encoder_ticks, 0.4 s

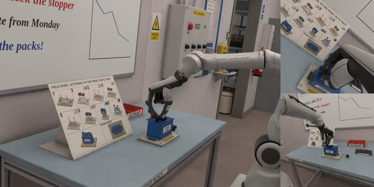R joints -12 -15 114 -24 52 3, 547 95 131, 0 0 -100, 100 0 0, 21, tips 21 45 176, 34 86 178, 9 88 178, -14 57 93, -30 56 84. Torso joints 358. Base. Camera -67 1358 513, 48 -85 -21, -85 -51 10
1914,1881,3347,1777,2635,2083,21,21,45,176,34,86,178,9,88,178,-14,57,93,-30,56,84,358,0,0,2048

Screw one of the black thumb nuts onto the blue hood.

1865,1894,3334,1628,2700,2299,4,22,57,173,33,81,176,8,82,176,-14,57,86,-29,57,77,358,0,0,2048
